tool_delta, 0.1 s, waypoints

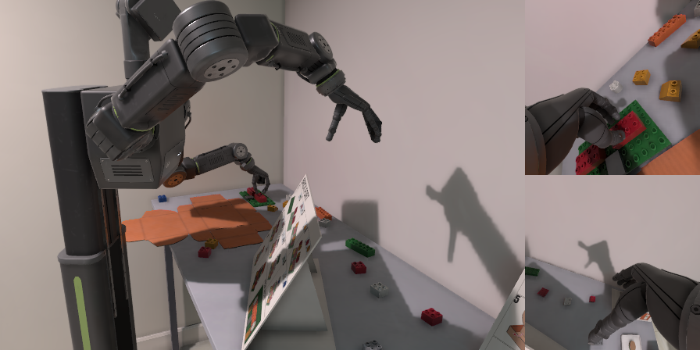R 198 161 881, 0 100 0, 100 0 -3, 81, tips 13 -10 103, 18 89 104, 3 90 105, -11 90 102, -24 88 86. L -10 519 1598, 0 100 0, -93 0 -37, 18, tips 13 -23 105, 20 -52 105, 5 -54 105, -9 -34 55, -18 -33 50. Base. Camera 570, 0 27 96, 100 0 0

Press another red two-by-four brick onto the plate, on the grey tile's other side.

R500500500500500500500 L500500500500499501489t500494500i500506500m500506500r500500501l500500500 B500500500
